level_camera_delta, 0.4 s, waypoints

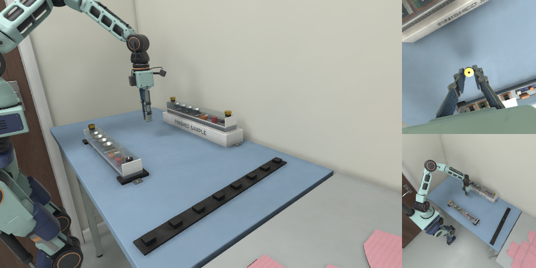R -234 264 973, 0 100 1, 48 1 -88, 24. Base. Camera 355, -2 34 94, 100 4 0

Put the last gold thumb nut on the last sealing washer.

R506489375500445500489
